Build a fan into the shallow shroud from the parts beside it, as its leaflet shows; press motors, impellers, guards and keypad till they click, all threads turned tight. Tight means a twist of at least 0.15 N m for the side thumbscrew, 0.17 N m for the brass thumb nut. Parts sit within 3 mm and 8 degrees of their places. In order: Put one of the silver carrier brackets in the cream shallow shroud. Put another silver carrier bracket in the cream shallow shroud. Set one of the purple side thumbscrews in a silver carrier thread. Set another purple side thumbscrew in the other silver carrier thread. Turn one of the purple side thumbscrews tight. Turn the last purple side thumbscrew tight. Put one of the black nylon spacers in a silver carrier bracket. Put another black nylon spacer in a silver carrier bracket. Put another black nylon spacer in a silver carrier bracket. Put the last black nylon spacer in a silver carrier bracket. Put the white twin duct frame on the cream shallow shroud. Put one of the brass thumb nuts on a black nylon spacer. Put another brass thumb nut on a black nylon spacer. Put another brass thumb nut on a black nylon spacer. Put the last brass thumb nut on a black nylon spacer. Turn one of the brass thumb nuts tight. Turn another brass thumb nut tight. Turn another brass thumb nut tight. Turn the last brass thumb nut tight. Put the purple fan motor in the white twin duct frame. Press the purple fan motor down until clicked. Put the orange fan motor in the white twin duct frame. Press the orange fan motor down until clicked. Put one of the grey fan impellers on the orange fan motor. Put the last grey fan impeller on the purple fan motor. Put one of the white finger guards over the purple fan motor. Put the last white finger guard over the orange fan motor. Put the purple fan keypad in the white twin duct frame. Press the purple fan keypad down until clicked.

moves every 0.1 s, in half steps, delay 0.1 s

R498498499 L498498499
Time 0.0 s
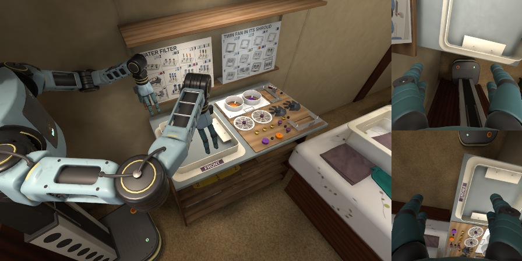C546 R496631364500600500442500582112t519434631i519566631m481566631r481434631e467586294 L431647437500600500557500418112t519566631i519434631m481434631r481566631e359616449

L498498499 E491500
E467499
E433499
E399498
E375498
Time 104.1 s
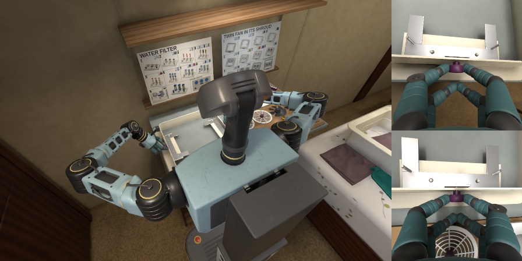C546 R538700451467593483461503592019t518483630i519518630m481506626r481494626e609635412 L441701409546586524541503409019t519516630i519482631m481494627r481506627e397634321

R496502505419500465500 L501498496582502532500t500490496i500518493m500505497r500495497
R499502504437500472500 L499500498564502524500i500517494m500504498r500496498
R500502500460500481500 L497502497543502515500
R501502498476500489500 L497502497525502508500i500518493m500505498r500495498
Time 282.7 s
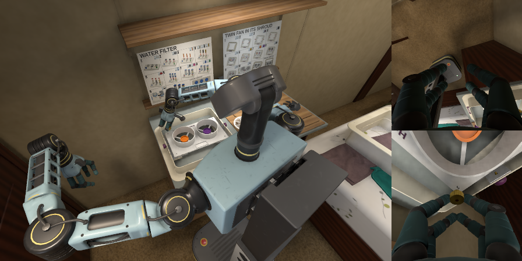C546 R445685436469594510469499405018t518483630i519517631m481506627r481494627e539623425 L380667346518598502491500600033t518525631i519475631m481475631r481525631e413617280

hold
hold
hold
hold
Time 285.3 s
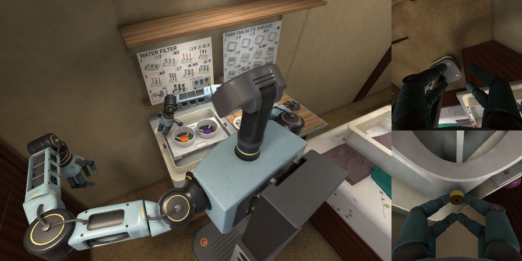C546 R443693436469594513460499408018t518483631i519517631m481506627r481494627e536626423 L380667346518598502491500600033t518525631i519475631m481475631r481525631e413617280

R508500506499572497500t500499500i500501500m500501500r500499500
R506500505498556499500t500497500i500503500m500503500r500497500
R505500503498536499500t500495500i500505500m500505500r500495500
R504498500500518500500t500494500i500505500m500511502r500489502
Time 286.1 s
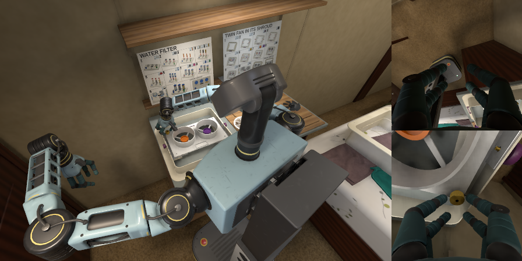C546 R444693438478595523426499433031t518477631i519523631m481520630r481480630e531624420 L381667346518598502491500600033t518525631i519475631m481475631r481525631e413617280

hold
hold
R503476499r500499500
R506454501t500499500i500501500m500502500r500498500
R519438512500502500500r500498500
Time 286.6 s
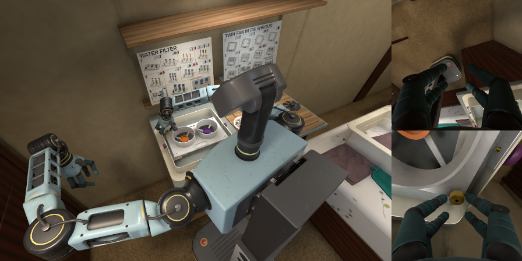C546 R444692438478595523427499432031t518477631i519523631m481523631r481478631e531624420 L380667346518598502491500600033t518525631i519475631m481475631r481525631e413617280

R539438524500506500500
R578446533500514500500
R615458534498520499500
R645470529498524499500
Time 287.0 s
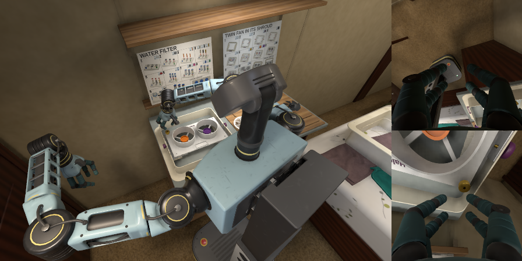C546 R449683441479595524425499434032t518476631i519524631m481524631r481476631e537618424 L380667346518598502491500600033t518525631i519475631m481475631r481525631e413617280

R661478523498524499500
R666486517499526497500
R668492514499526497500e639480519
R668500509499526497500e642488507
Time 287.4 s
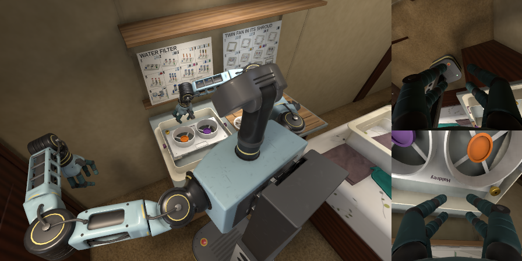C546 R474678446481595526416499445032t518476631i519524631m481524631r481476631e560612432 L381667346518598502491500600033t518525631i519475631m481475631r481525631e413617280

R669502507499526497500e646496496
R671504504499524497500
R671506504499524497500
R670510501499524497500
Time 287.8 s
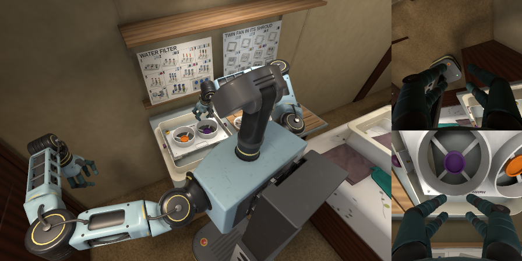C546 R502678448486595529409499458032t518476631i519524631m481524631r481476631e585611433 L380667346518598502491500600033t518525631i519475631m481475631r481525631e413618281

R668512500499524497500
R669514498501524498500
R668516496501522498500
R669516494501522498500
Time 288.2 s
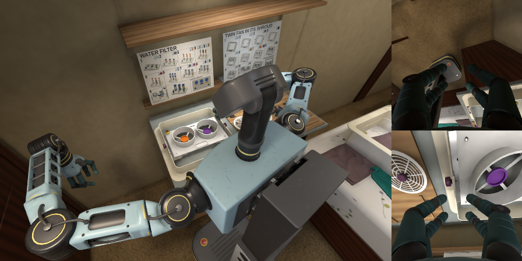C546 R530679448490595531404499470032t518476631i519524631m481524631r481476631e612619424 L381667346518598502491500600033t518525631i519475631m481475631r481525631e413618281

R667518493501520498500
R668520491501520498500e596596347
R667522488502518496500e574592336
R666524486501518498500e550580330
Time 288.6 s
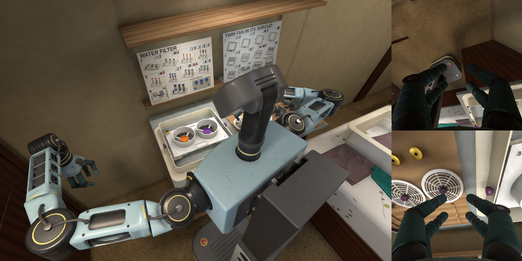C546 R558682448493594533402499482032t518476631i519524631m481524631r481476631e633634402 L381667346518598502491500600033t518525631i519475631m481475631r481525631e413618281

R666526483502516496500e532558330
R658528481502514496500e513540345
R642528480502510496500
R620526480499508497500e501498393
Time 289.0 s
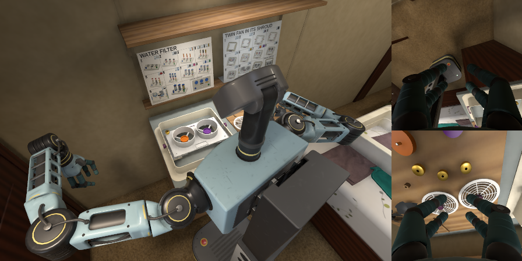C546 R585686446496594534400499490032t518476631i519524631m481524631r481476631e641646373 L381667346518598502491500600033t518525631i519475631m481475631r481525631e413618281

R596522484e503470423
R562514489e505466455
Re505476478
R511502496
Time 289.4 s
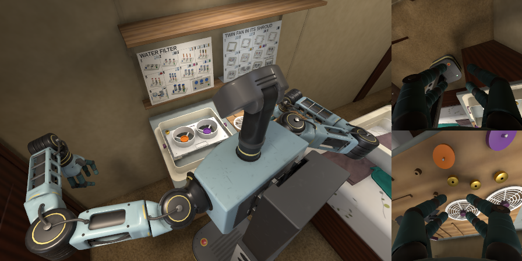C546 R602690444497594534400499494032t518476631i519524631m481524631r481476631e641643358 L381667346518598502491500600033t518525631i519475631m481475631r481525631e413618281

hold
hold
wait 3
R498500499
hold
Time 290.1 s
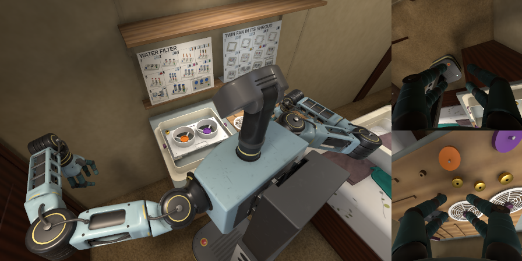C546 R604690443498594534400500494032t518476631i519524631m481524631r481476631e641642358 L381667346518598502491500600033t518525631i519475631m481475631r481525631e413618281

hold
R501500498
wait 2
R501516498e504488496
R502534496502500501500e504472500
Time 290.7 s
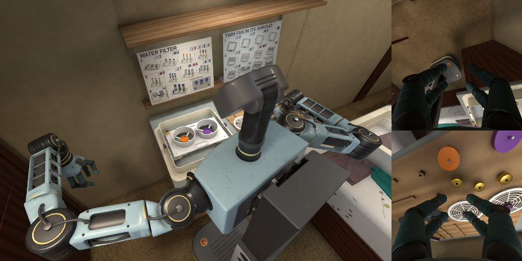C546 R603691443498594534400500494032t518476631i519524631m481524631r481476631e641642358 L381667346518598502491500600033t518525631i519475631m481475631r481525631e413618281

R502550496e507460504
R502556496t500505500i500494500m500495500r500505500e506462510
R501550498e506468514
R501538498t500505500i500494500m500495500r500505500e505476512
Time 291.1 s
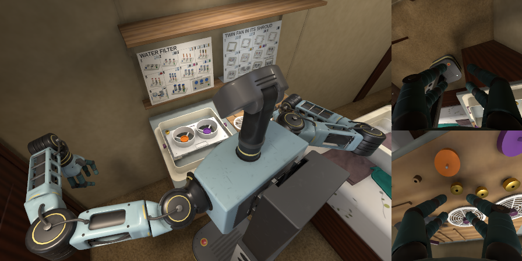C546 R603698443498594534400500494030t518477631i519523631m481524631r481477631e642637358 L381667346518598502491500600033t518525631i519475631m481475631r481525631e413618281

R501522498t500505500i500495500m500495500r500505500e503482513
Rt500505500m500495500r500505500e501490507
Rt500502499i500495498m500497499r500503499
R501500498t500505498i500488496m500492497r500508497
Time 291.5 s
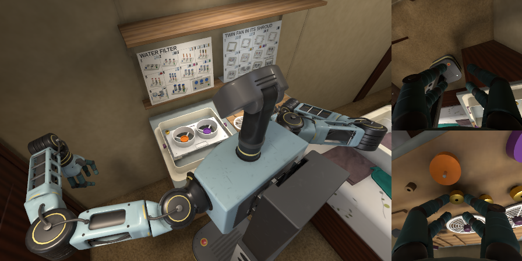C546 R603703443498594534400500494020t518482631i519518632m481517631r481483631e643634360 L381667346518598502491500600033t518525631i519475631m481475631r481525631e413618281

Rt500509496i500482493m500487495r500513495
Rt500510496m500488495r500512495
R497490501t500512496i500482493m500491496r500509496
R494470504m500495498r500505498
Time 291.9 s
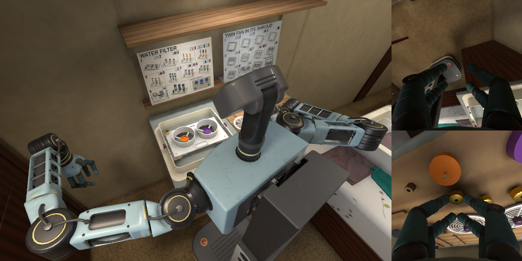C546 R603703443498594534400500494018t518483631i519517631m481507627r481493627e643634360 L381667346518598502491500600033t518525631i519475631m481475631r481525631e413618281

R474448511498496499500
R450430519499492497500
R419420522496482496500e501502577
R393418517494472495500e495502603
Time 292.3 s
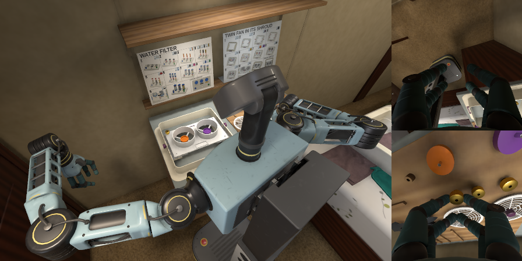C546 R599696445497594534400500492018t518483631i519517631m481506627r481494627e643633363 L381667346518598502491500600033t518525631i519475631m481475631r481525631e413618281

R372424509492462494500e488498622
R361434499492456494500
R357444490490450493500
R354454482489446495500
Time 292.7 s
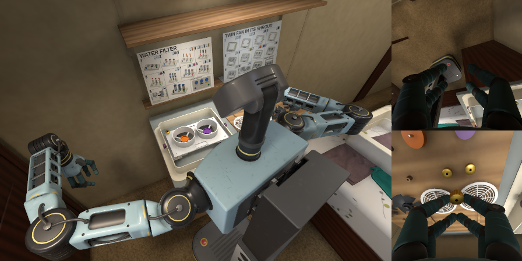C546 R579683447495596529404503473018t518483631i519517631m481506627r481494627e641632382 L381667346518598501491500600033t518525631i519475631m481475631r481525631e413617281

R353460477489444495500
R351466471490442497500
R350472469491440500500
R350476464491438500500
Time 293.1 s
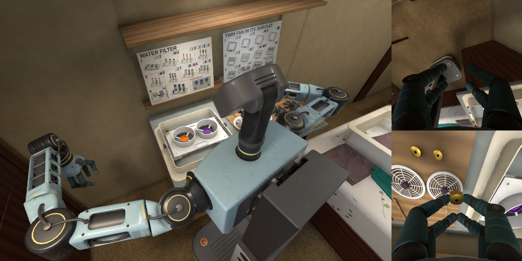C546 R555675443491597521417505444018t518483631i519517631m481506627r481494627e631628406 L381667346518598501491500600033t518525631i519475631m481475631r481525631e413617281

R350482460493438501500
R351484458492436503500e379472589
R351490453494436504500e379474575
R354492453493434505500e374476562
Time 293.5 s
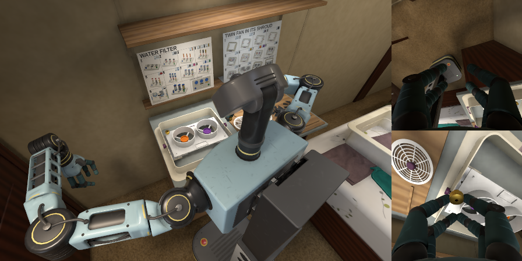C546 R529672437486598512442502418018t518483631i519517631m481506627r481494627e613623424 L381667346517598501491500600033t518525631i519475631m481475631r481525631e413618281

R354496448495434506500
R355500446495434509500
R355506445496434512500
R357508441495434513500
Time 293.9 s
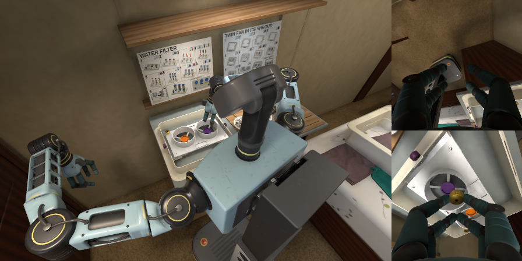C546 R504671428482598503477498403018t518483631i519517631m481506627r481494627e590620433 L381667346517598502491500600033t518525631i519475631m481475631r481525631e413618281

R359514437497434514500
R362520432499436515500e372514496
R369528427500436518500
R377536420500438518500
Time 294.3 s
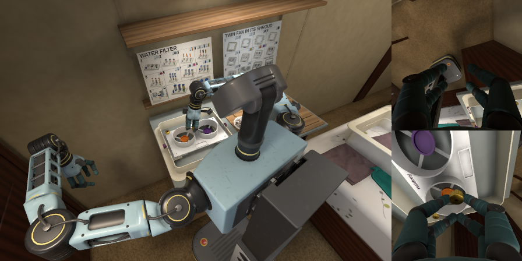C546 R480673417477597492516496401018t518483631i519517631m481506627r481494627e568621435 L380667346518598502491500600033t518525631i519475631m481475631r481525631e413618280

R399546417500444518500
R426554415501456516500
R458560427502470514500
R484560447502482510500
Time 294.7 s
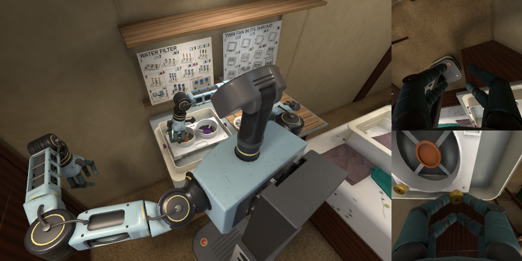C546 R461680402474595483547498412018t518483631i519517631m481506627r481494627e550626431 L380667346518598502491500600033t518525631i519475631m481475631r481525631e413618280

R499550470
hold
R504512497499500502500
hold
